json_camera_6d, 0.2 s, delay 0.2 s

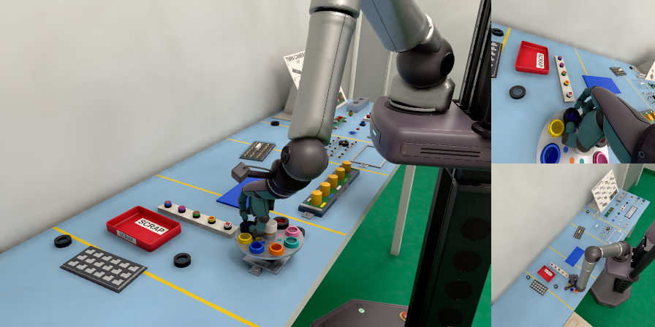R 8 136 826, -17 92 36, -38 -40 83, 17, tips 19 25 106, 17 70 107, 6 44 63, -10 43 56, -22 42 51. Base. Camera 517, 0 -91 -41
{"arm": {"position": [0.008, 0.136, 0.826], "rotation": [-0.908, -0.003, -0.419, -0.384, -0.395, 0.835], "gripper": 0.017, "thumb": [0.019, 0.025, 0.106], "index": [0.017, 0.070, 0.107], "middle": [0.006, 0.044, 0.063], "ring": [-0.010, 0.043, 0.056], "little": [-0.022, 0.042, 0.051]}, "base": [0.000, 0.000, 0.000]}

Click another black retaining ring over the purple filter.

{"arm": {"position": [0.007, 0.132, 0.827], "rotation": [-0.906, -0.001, -0.424, -0.388, -0.400, 0.830], "gripper": 0.002, "thumb": [0.021, 0.055, 0.090], "index": [0.023, 0.040, 0.090], "middle": [0.006, 0.044, 0.063], "ring": [-0.010, 0.043, 0.056], "little": [-0.021, 0.041, 0.052]}, "base": [0.000, 0.000, 0.000]}
